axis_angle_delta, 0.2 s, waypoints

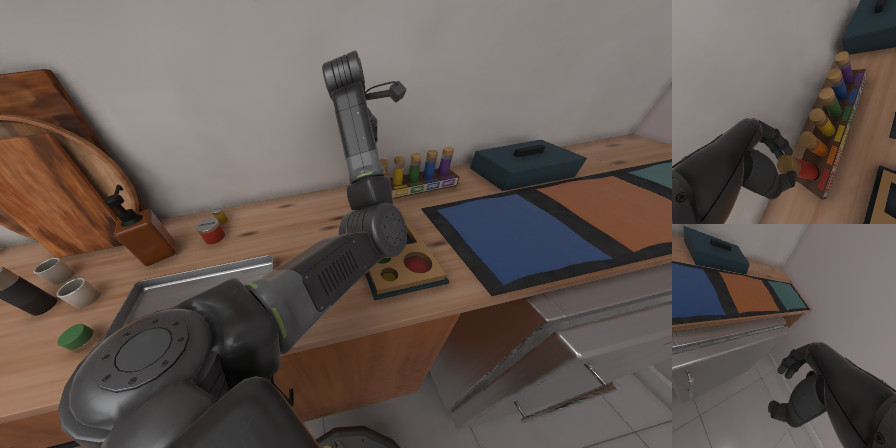R 470 -330 221, 0 0 -100, 100 -9 0, 42, tips 15 18 124, 23 75 126, 7 75 125, -10 40 66, -22 39 60. L 602 421 145, -4 1 -100, -94 -33 3, 22, tips 15 -27 124, 24 -63 125, 6 -65 125, -10 -43 56, -22 -42 51. Base. Head 43 36. Camera 124 59 416, 51 56 -65, 68 -73 -9

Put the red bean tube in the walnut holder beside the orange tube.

right position: 0.0 0.0 0.0; thumb: 0.0 0.0 0.0; index: 0.0 0.0 0.0; middle: 0.0 0.0 0.0; ring: 0.0 0.0 0.0; little: 0.0 0.0 0.0
left position: 0.0 -0.1 -0.4; gripper: 0.7; thumb: 0.0 -1.4 -0.3; index: -0.1 0.6 -0.2; middle: 0.0 0.8 -0.3; ring: 0.0 0.0 0.0; little: 0.0 0.0 0.0
base: 0.0 0.0 0.0
head: -0.1 0.0
